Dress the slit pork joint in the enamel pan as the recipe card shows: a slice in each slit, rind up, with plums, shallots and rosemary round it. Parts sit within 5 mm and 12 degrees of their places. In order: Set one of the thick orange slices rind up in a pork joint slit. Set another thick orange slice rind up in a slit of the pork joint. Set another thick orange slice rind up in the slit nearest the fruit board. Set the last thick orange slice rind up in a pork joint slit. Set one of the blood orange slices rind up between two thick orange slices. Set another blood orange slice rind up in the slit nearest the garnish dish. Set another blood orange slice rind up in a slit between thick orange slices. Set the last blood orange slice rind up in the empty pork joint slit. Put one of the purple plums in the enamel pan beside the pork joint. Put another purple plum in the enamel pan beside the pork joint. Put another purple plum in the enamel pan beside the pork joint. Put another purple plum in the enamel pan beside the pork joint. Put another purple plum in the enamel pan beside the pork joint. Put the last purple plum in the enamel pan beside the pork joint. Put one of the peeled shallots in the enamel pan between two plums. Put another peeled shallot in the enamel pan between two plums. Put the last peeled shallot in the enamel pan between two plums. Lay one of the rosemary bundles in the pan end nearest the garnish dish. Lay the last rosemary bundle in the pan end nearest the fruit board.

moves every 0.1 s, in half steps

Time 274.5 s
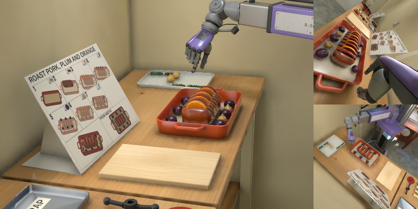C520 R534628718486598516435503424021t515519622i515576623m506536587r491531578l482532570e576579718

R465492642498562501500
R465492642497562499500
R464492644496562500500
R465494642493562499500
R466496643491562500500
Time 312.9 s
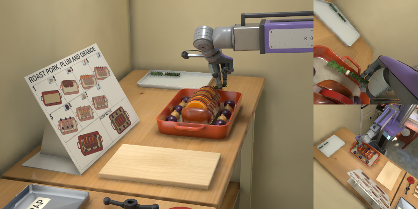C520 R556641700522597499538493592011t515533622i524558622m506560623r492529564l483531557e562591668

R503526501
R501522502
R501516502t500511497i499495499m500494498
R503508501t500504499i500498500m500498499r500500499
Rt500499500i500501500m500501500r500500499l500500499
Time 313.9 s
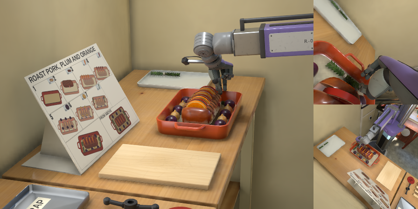C520 R556645701522597498538493592016t515530622i524562623m506562623r492529565l482531556e562595668

Ri500502500r500501506l500500508
Ri500503500m500502500l500500506
Rl500501508
Rt500501500r499501503l500501506
R501490502r499501503l500501506
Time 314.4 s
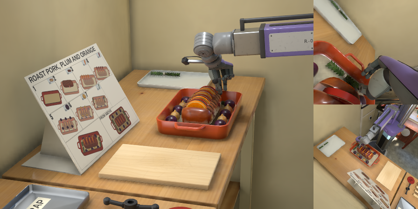C520 R556645701522597498538493592020t515529622i524564622m506565623r492530573l482531567e562595668

R500476504i500501501r499501503l500501505
R492470527501500502500r500501503l500501502
R479474562500498504500l500501502
R464484597503496510500r500500501
R457494619503494514500
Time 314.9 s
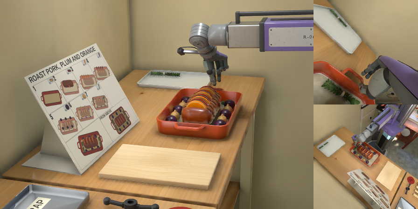C520 R550640714518598499537494593020t515530622i524565623m506565623r491532578l481532570e559590677

R454502629505494518500t500497500i500503500m500503500
R453504632504492520500t500496500i500505500m500504500
R452504630506492519500i500504500
R451504633506492519500
R451506633505494522500i500500499
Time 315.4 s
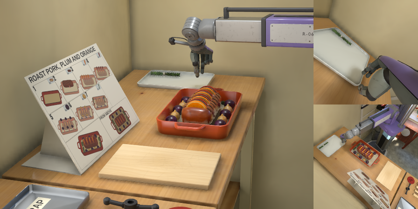C520 R537641747503600503532497595028t515526622i524570623m506569623r491532578l481532570e553590703

R451506633505494522500
R453506632504494520500
R451506633504494520500
R452508630504494520500
R456510624504494520500
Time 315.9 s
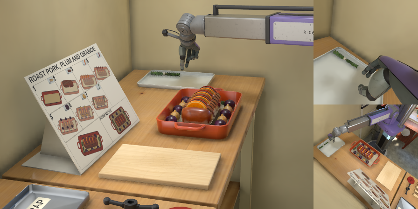C520 R524643780486599504528500596028t515526622i524569623m506569623r491532578l481532570e547592732

R462512607504494516500
R470514582
R480514556
R488514532502500504500
R497510515
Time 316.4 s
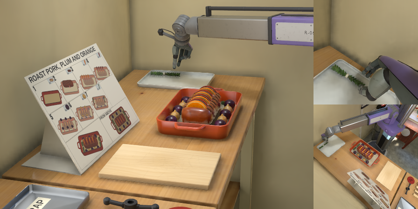C520 R517647796480598505526500597028t515526622i524569623m506569623r491532578l481532570e543596749

R500506504
R503500501500500500500
R502498499
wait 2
R503506501
R504516500
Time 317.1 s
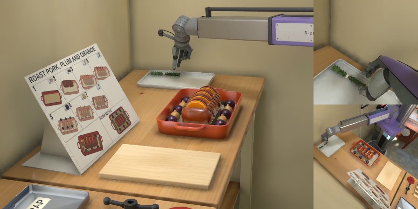C520 R517648796480598505526500597028t515526622i524569623m506569623r491532578l481532570e543598750

R504528500
R502534499
R502532499
R502524499
hold
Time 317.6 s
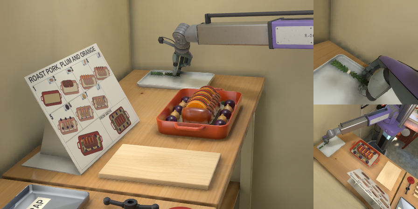C520 R517656796480598505526500597028t515526622i524569623m506569623r491532578l481532570e543604750

hold
hold
Rt500504500i500498500m500496500
Rt500505500i500497500m500495500
Rt500505500m500495500
R502500499t500504500i500497500m500495500
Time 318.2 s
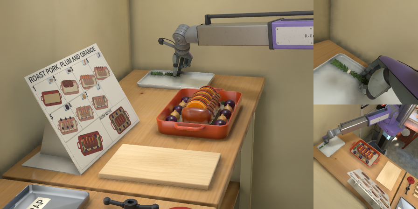C520 R518656796480598505526500597020t515531622i524567623m506565623r491532578l481532570e543605750

Rt500504500i500497500m500495500
Rt500504500i500497500m500495500
Rt500499500i500497500m500499500
R502500499i500497500
Ri500496499
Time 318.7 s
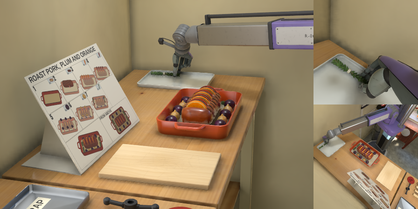C520 R518656796480598506526500597016t515531622i524562623m507562623r491532578l481532570e543605750

hold
Ri500497500
Rt500504499i500503500m500498499
Rt501510497i499500500m500496498r500499498l501500499
Rt502515495i499497499m499493497r500499496l502499496
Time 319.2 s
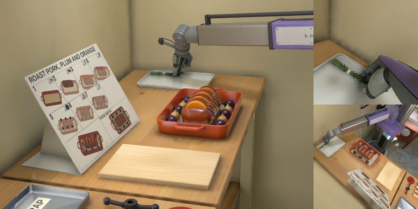C520 R518656796480598505526500597014t515532622i524562623m507561623r491531578l481532570e543605750

Rt501515495i499494499m499492497r500499496
Rr500499496l502500496
Ri499493498m500492497r500499496l502500496
Rm500491497r500499496l501500496
Rr500499496l501499496
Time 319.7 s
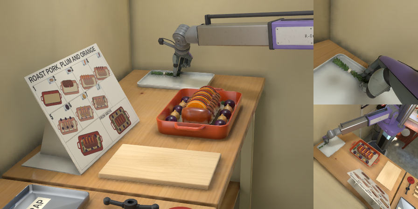C520 R518657796480598505526500597011t515534622i523561622m507560623r492530572l483531563e543605750

R502496499i499495499m499492497r500499496l500499496
R503484496r500499496l500500496
R503470489r500499496
R507460458r500500496
R510458422499500498500
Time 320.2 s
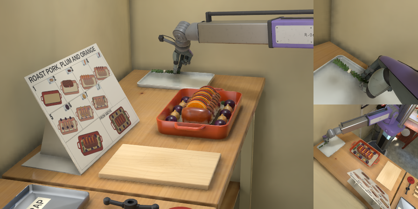C520 R518652793480598505526500597011t515534622i523561623m506560623r492528567l483531558e544601747

R513462389498498496500t500513495r500500497l501500499
R515468372494498494500
R515472364494498494500
R514472363493496492500
R515474364493496492500
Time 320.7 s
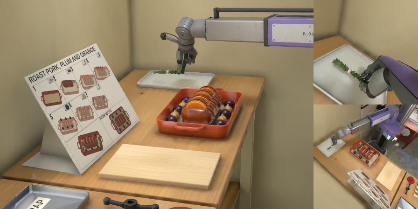C520 R521644762484599502524501597011t515534622i523561623m506560623r492528565l483531556e547593720

R516474362493496492500
R517474363493496492500
R515474364492496493500
R514474363492496493500
R514474363493496492500
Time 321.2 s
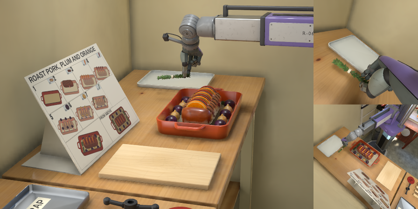C520 R525638728490599497521505598011t515534622i523561623m506560623r492528565l483531556e551586692

R514474363493496492500
R516474362493496490500
R517476363493496490500
R514474363493496492500
R514474363493496492500
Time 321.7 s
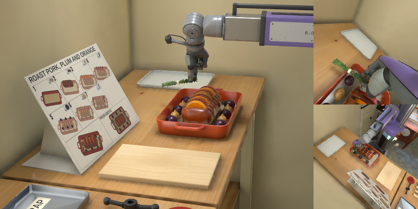C520 R529632693497600493518507598011t515534622i523561623m506560623r492528565l483531556e554581664

R515474364493496492500t499512496r500501498
R514476363491496491500
R514476363492496493500
R515478364493496492500
R515486364493496492500
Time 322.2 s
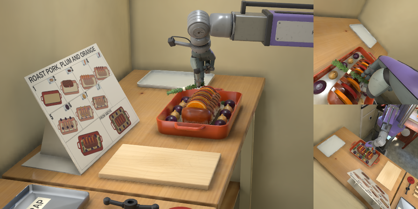C520 R533626659504599489516510598011t514534622i523560622m506560623r492529564l483531556e555575638

R514504370
R512524384
R510540417
R506546451
R503540480497500499500
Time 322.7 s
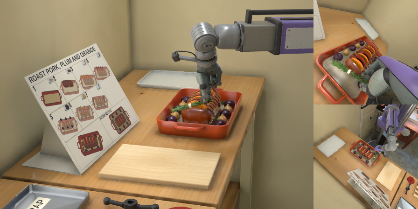C520 R535632635506599487515512598011t514534622i523560622m506560623r492529564l483531556e557580618

R502528495
R502514499
hold
hold
hold
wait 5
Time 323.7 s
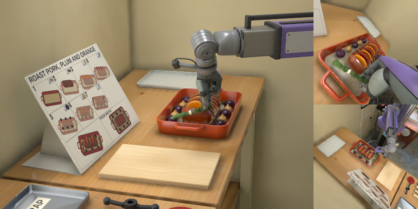C520 R535637633506599486515512598011t514534622i523560622m506560623r492529564l483531556e557583618

R502504499508508498500
R502510499513516495500
R501520497512514496500
R502528499
R503530501
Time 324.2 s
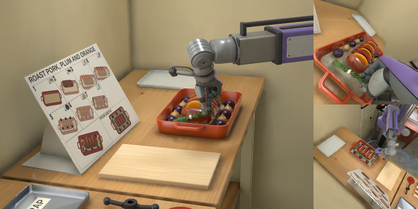C520 R535642633508599493523505597011t514534622i523560622m506560623r492529564l483531556e554588615

R501530502
R501524502
R501516502t501510497i500497499m500494497
R503508501t500503499i500499500m500498499r500500499
R503504501t500499500i500501500m500501500r500500501
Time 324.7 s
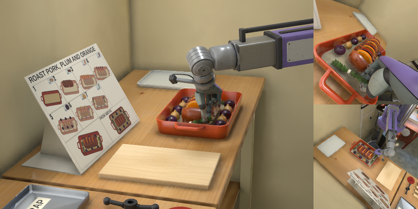C520 R535646633508599493523506597013t514533622i523561622m506561623r492529564l483531556e554592615

Rr499500500
R501500502t500499500i500501500m500501500r500500499
Ri500501500m500501500r500500499
R501498502t500499500i500501500m500501500
Ri500501500m500501500r500500502l500500502
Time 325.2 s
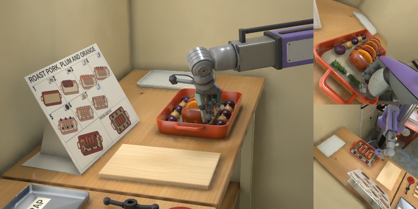C520 R535647633508599493523506597016t514532622i523562623m506563623r492529565l483531556e554593615

Ri500501500r499500503l499500505
Rt501500500i500501500m500501500r499501509l499501510
Rl500500506
Rr500501506l500500506
R503490501r500501503l500500505
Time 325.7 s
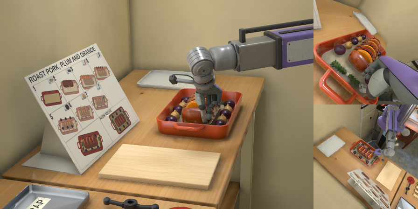C520 R535647633508599493523506597017t515531622i523563623m506564623r492530575l482531566e554593615

R503476501r500501503
R503454510
R507430526497502504500r500501502l500501502
R517418552494504506500t500497500i500504500m500503500
R528420585490506510500t500493500i500508500m500507500
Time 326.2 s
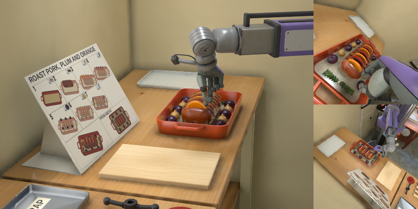C520 R537632640505599490524509597020t515530622i523565623m506566623r492531578l482532569e556582620

R535432606489508513500t500490500i500510500m500510500l500501501
R535446611489510513500t500489500i500511500m500511500l500501501
R531458599490508510500t500489500i500511500m500511500
R525470575493506508500t500488500i500511500m500511500
R517478552497504506500
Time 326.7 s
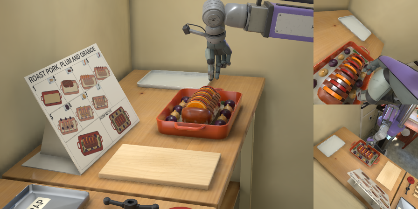C520 R544621662495598481529520594051t515515622i523581623m506581623r492531578l482532570e567570644

R512484535
R507490521
hold
hold
hold
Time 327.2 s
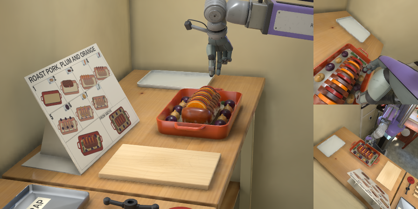C520 R545619666494598480529521593059t515510622i523584623m506585623r492531578l482532570e568568648

hold
hold
hold
hold
hold
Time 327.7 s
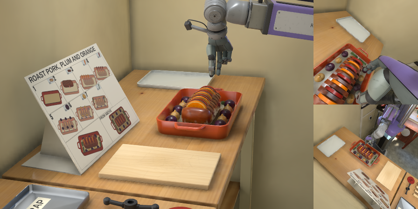C520 R545619666494598480529521593059t515510622i523584623m506585623r492531578l482532570e568568648

done
